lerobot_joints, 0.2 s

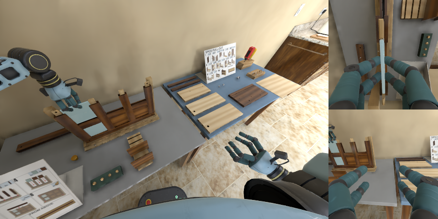R joints -44 120 -57 130 -102 -95 -107, 272 -340 1020, 89 44 -10, 44 -90 -7, 60, tips 19 -38 131, 19 38 131, -19 38 131, -19 -38 131. L joints 109 57 -108 84 99 -88 44, 529 347 1079, 2 1 -100, -95 -31 -2, 1, tips 19 7 131, 19 -10 130, -19 -8 130, -19 9 130. Torso joints 768. Base. Camera 129 -12 1464, 63 -10 -77, -16 -99 0
{"right_j1.pos": -44.4, "right_j2.pos": 120.1, "right_j3.pos": -56.7, "right_j4.pos": 130.5, "right_j5.pos": -102.3, "right_j6.pos": -95.0, "right_j7.pos": -107.2, "right_grip.pos": 54, "right_thumb_x.pos": 19.0, "right_thumb_y.pos": -38.1, "right_thumb_z.pos": 130.7, "right_index_x.pos": 18.6, "right_index_y.pos": 38.0, "right_index_z.pos": 130.9, "right_middle_x.pos": -18.6, "right_middle_y.pos": 38.4, "right_middle_z.pos": 131.1, "right_ring_x.pos": -18.6, "right_ring_y.pos": -38.1, "right_ring_z.pos": 130.9, "left_j1.pos": 108.5, "left_j2.pos": 57.1, "left_j3.pos": -108.0, "left_j4.pos": 84.5, "left_j5.pos": 99.1, "left_j6.pos": -87.7, "left_j7.pos": 44.0, "left_grip.pos": 1, "left_thumb_x.pos": 18.6, "left_thumb_y.pos": 7.3, "left_thumb_z.pos": 130.5, "left_index_x.pos": 18.6, "left_index_y.pos": -9.9, "left_index_z.pos": 130.2, "left_middle_x.pos": -18.6, "left_middle_y.pos": -8.5, "left_middle_z.pos": 130.4, "left_ring_x.pos": -18.6, "left_ring_y.pos": 8.9, "left_ring_z.pos": 129.6, "t1.pos": 768.0, "forward.pos": 0.0, "left.pos": 0.0, "turn_left.pos": 0.0}

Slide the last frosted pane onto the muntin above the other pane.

{"right_j1.pos": -44.4, "right_j2.pos": 120.0, "right_j3.pos": -56.7, "right_j4.pos": 130.4, "right_j5.pos": -102.3, "right_j6.pos": -94.9, "right_j7.pos": -107.2, "right_grip.pos": 54, "right_thumb_x.pos": 18.9, "right_thumb_y.pos": -38.7, "right_thumb_z.pos": 131.4, "right_index_x.pos": 18.6, "right_index_y.pos": 38.1, "right_index_z.pos": 130.9, "right_middle_x.pos": -18.6, "right_middle_y.pos": 39.1, "right_middle_z.pos": 131.0, "right_ring_x.pos": -18.6, "right_ring_y.pos": -38.8, "right_ring_z.pos": 130.8, "left_j1.pos": 107.8, "left_j2.pos": 57.3, "left_j3.pos": -109.1, "left_j4.pos": 85.0, "left_j5.pos": 98.8, "left_j6.pos": -85.8, "left_j7.pos": 44.2, "left_grip.pos": 0, "left_thumb_x.pos": 18.6, "left_thumb_y.pos": -3.2, "left_thumb_z.pos": 126.0, "left_index_x.pos": 18.6, "left_index_y.pos": 5.9, "left_index_z.pos": 122.1, "left_middle_x.pos": -18.6, "left_middle_y.pos": 6.1, "left_middle_z.pos": 122.9, "left_ring_x.pos": -18.6, "left_ring_y.pos": -1.6, "left_ring_z.pos": 125.1, "t1.pos": 768.3, "forward.pos": 0.0, "left.pos": 0.0, "turn_left.pos": 0.0}
